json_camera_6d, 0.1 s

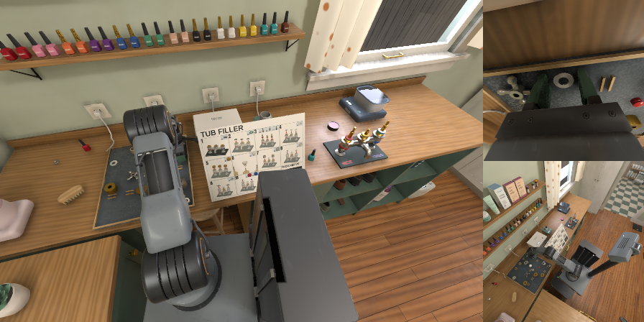R -293 -29 937, 0 62 79, 29 75 -59, 47. Base. Head -95 52. Camera 739, 0 -62 -79
{"arm": {"position": [-0.293, -0.029, 0.937], "rotation": [0.956, -0.230, 0.180, 0.293, 0.753, -0.590], "gripper": 0.047}, "base": [0.000, 0.000, 0.000], "head": [-1.657, 0.906]}

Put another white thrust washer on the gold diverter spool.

{"arm": {"position": [-0.293, -0.027, 0.937], "rotation": [0.956, -0.231, 0.180, 0.293, 0.751, -0.591], "gripper": 0.028}, "base": [0.000, 0.000, 0.000], "head": [-1.654, 0.907]}
